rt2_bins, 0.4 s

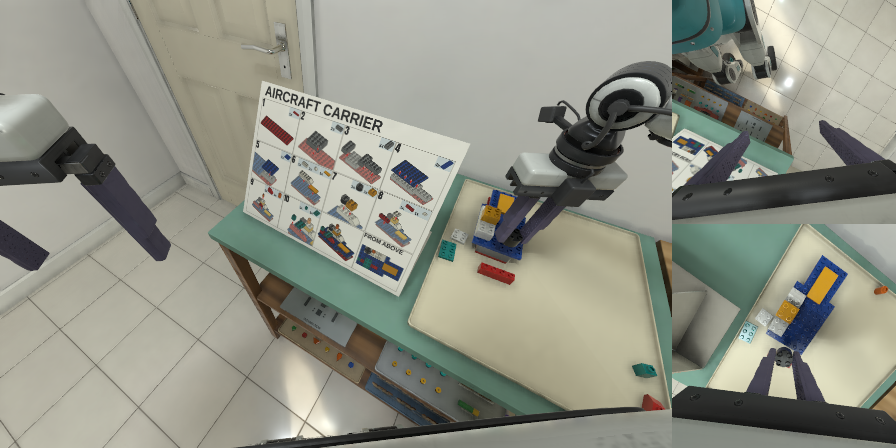R 421 -368 97, 0 0 -100, -18 -98 0, 30. L 340 250 244, 0 0 -100, 0 100 0, 128. Base. Camera 146 -7 496, 64 -6 -77, -9 -100 0

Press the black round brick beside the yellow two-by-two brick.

0 161 136 125 128 128 54 216 128 128 128 128 128 128 0 128 128 128
